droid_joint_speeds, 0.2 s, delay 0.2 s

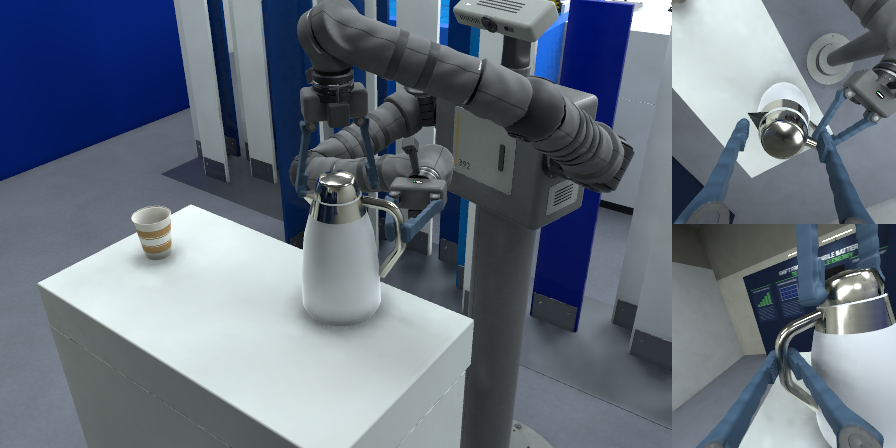R joints 74 7 -77 120 23 -92 -77, 522 192 163, 83 55 0, 55 -83 -7, 10. L joints 124 14 -96 52 -122 145 -132, 589 115 246, 0 0 -100, -90 45 0, 105. Camera 1180 931 749, -50 -70 -50, -80 60 -4

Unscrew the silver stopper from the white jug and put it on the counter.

[0.00, 0.00, 0.00, 0.00, 0.00, 0.00, 0.00, 1.00, 0.00, 0.00, 0.00, 0.00, 0.00, 0.00, 0.00, 0.47]
